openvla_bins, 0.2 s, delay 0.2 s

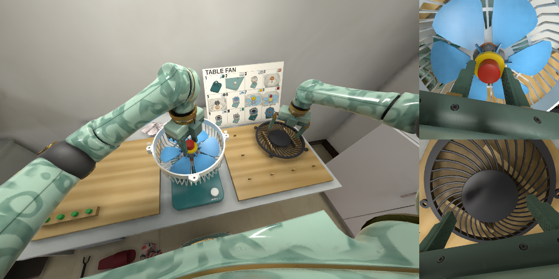R 345 -39 651, 0 61 79, 90 34 -26, 110. L -66 14 459, 0 61 79, 56 -65 51, 42. Base. Camera 1366, 0 -61 -79

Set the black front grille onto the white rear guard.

128 128 128 128 128 128 255 128 128 128 128 124 122 96 128 128 128
